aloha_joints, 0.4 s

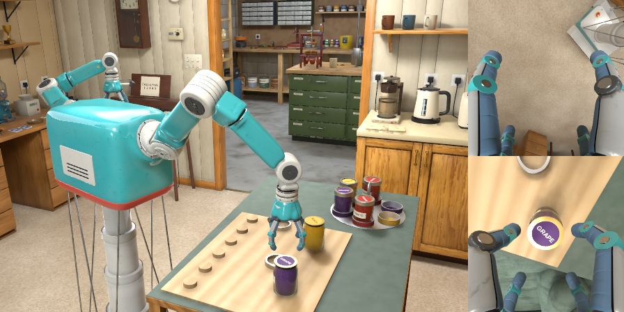R joints 38 138 -98 107 -48 42 -126, 82 -683 1016, 0 0 -100, -16 -99 0, 82, tips 0 -48 123, 48 0 123, 0 48 123, -48 0 123. L joints 46 92 -16 112 -73 113 -52, 346 440 1198, 0 0 -100, 0 -100 0, 126, tips 0 73 123, 73 0 123, 0 -73 123, -73 0 123. Torso joints 524. Base. Camera -842 -1293 1645, 72 62 -33, 64 -76 -3
[0.794, 1.600, -0.272, 1.954, -1.277, 1.965, -0.909, 1.00, 0.000, 0.073, 0.123, 0.073, 0.000, 0.123, 0.000, -0.073, 0.123, -0.073, 0.000, 0.123, 0.658, 2.408, -1.711, 1.863, -0.841, 0.741, -2.194, 0.65, 0.000, -0.048, 0.123, 0.048, 0.000, 0.123, 0.000, 0.048, 0.123, -0.048, 0.000, 0.123, 0.524, 0.000, 0.000, 0.000]

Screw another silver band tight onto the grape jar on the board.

[0.795, 1.600, -0.272, 1.954, -1.277, 1.965, -0.909, 1.00, 0.000, 0.073, 0.123, 0.073, 0.000, 0.123, 0.000, -0.073, 0.123, -0.073, 0.000, 0.123, 0.588, 2.363, -1.588, 1.992, -0.975, 0.670, -2.067, 0.65, 0.000, -0.048, 0.123, 0.048, 0.000, 0.123, 0.000, 0.048, 0.123, -0.049, 0.000, 0.123, 0.524, 0.000, 0.000, 0.000]
